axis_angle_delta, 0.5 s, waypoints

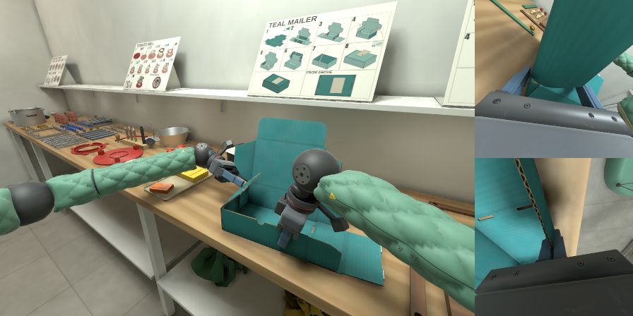R 764 -81 840, 0 25 -97, -100 1 0, 3. L 900 86 892, -16 -96 -24, -90 5 43, 88. Base. Camera 364 -185 1229, 80 46 -39, 48 -87 -3

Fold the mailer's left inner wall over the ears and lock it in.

right position: 0.2 0.1 0.1; rotation: 0.56 -0.05 -0.82 0.9; gripper: 0.0
left position: -0.8 -0.7 -1.5; rotation: 0.64 -0.22 0.73 14.6; gripper: 10.3
base: 0.0 0.0 0.0
